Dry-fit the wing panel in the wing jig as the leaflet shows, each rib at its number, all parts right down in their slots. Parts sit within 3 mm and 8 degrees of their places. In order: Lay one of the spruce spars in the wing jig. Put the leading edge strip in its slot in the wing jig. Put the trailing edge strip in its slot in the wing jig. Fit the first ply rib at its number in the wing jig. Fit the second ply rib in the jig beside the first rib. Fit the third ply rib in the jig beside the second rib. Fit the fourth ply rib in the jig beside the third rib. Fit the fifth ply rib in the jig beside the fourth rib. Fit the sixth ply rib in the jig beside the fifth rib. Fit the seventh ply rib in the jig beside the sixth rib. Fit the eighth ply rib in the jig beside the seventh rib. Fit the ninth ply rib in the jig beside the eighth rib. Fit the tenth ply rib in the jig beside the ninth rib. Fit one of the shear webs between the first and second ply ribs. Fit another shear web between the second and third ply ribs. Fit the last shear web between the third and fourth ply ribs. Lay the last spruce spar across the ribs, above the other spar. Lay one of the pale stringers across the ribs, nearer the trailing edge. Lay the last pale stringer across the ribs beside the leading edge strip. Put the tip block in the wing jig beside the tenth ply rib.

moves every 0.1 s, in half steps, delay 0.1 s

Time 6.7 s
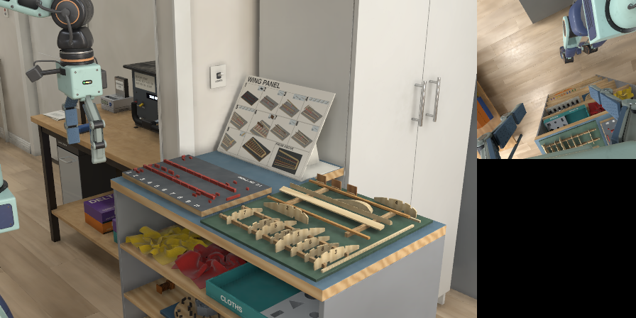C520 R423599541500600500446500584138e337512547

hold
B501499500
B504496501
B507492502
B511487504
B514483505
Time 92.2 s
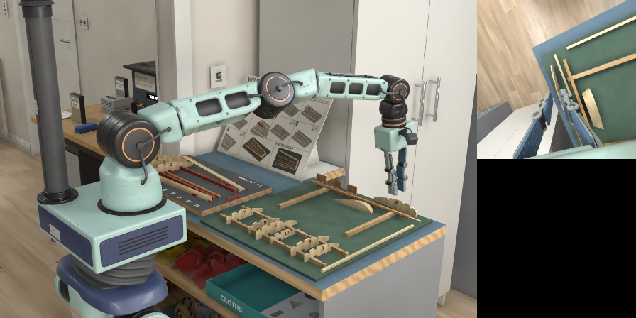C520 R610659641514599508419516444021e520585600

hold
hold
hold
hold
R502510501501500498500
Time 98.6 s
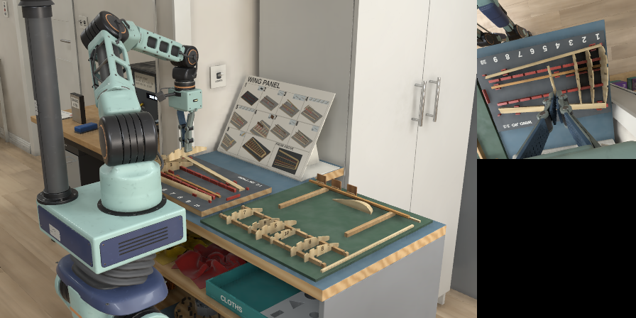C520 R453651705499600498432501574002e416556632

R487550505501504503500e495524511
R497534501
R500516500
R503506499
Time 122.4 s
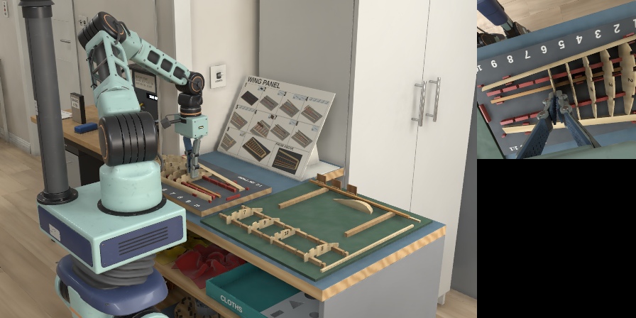C520 R464665691500600500434500575002e416553630

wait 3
R500500500500500500514
R500500500500500500506
hold
hold
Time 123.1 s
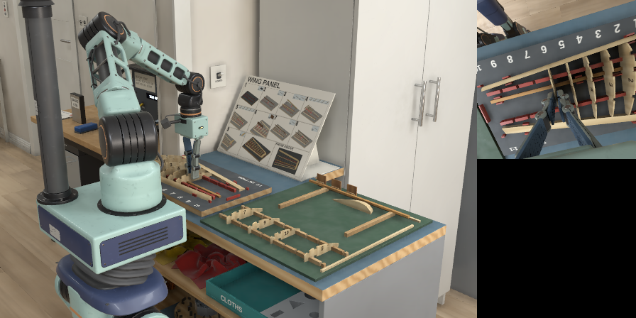C520 R464665691500600500434500575012e416553630

hold
hold
R500490500
R500476500
R500454500
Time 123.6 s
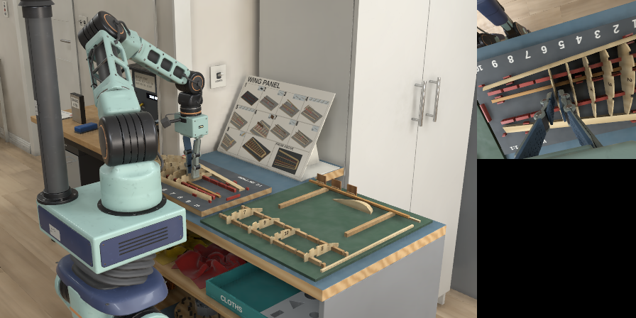C520 R464662691500600500434500575012e416552630

R502440495e494472480
R522444466e497462472
R540458435500500500509e508452468
R550474417e515452467
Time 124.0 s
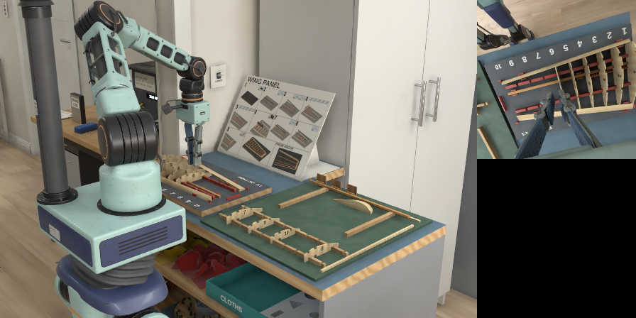C520 R470650681500600501434499575014e416543624

R555488413e519458471
R555498413e524464476
R556500411e528468477
R556500409e530470478
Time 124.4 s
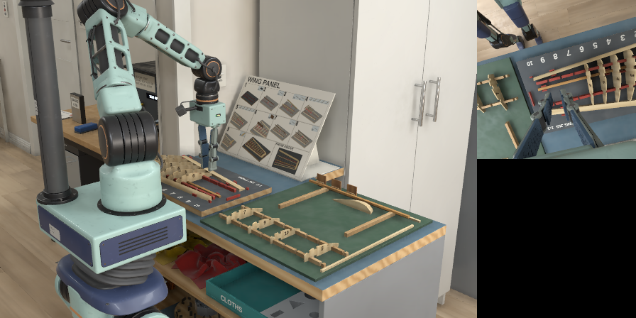C520 R481649664500600501434499575021e422534617

R556500411e531472481
R556500411e534474483
R554502410e537478482
R553506412e540482485
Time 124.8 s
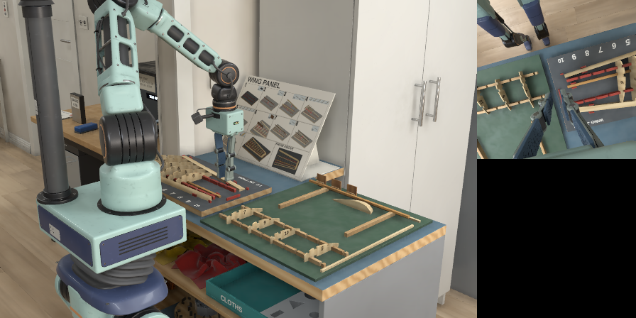C520 R495650642500600501434499575021e430528613

R552512418e543488493
R541528433e541500506
R527540455
R514538480
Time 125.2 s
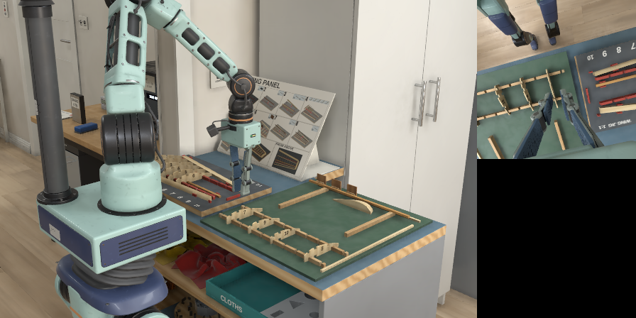C520 R503656629500600501434499575021e439527613

R505528494
R501514498
hold
hold
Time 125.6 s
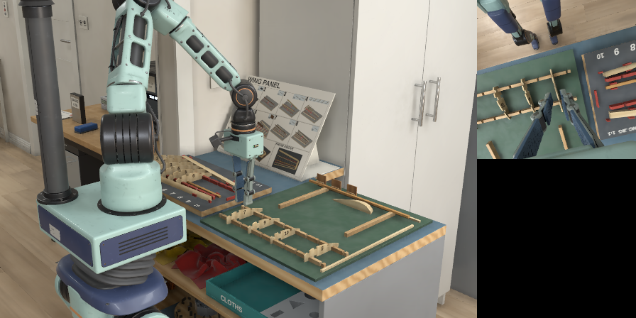C520 R503659629500600501434500575021e441528615

hold
hold
R500512500
R498524499500502500500
R500532500
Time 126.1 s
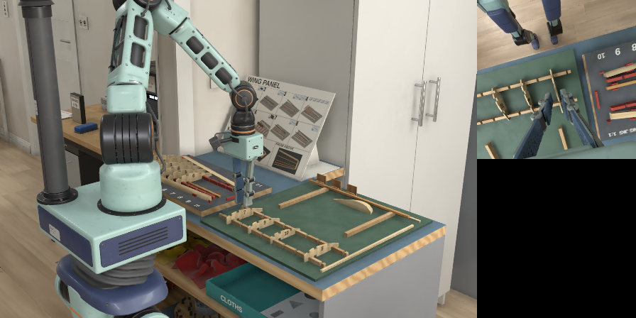C520 R503662629500600501434500575021e442530616

R499534502
R500526500
R500516500
hold
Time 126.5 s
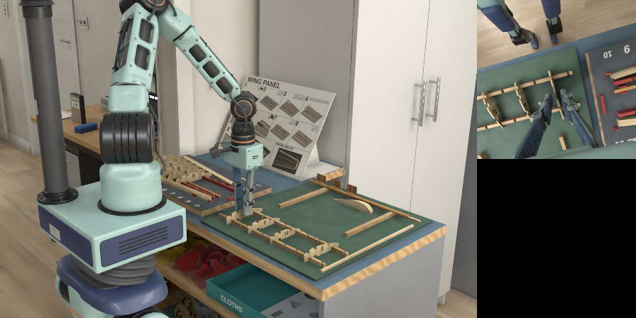C520 R503668629500600501434500576021e445532619

hold
hold
R500500500500500500479
hold
hold
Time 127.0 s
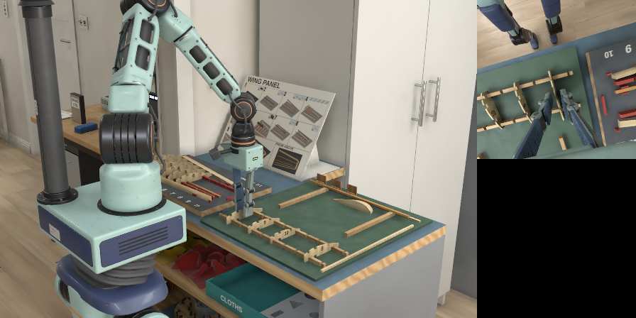C520 R503668629500600501434500576011e445532619

hold
hold
hold
R500490500
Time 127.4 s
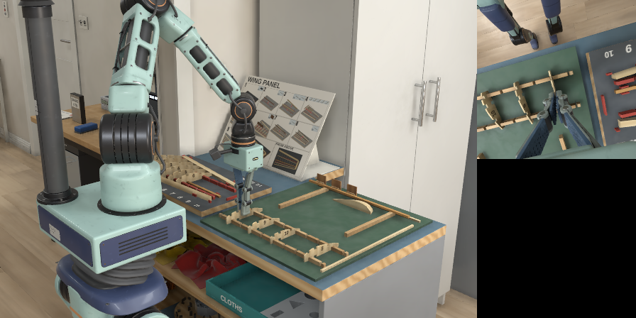C520 R503668629500600501434500576002e445532619

R500476500e484490491
R498456499e475482482
R498440499e472474470
R500440500
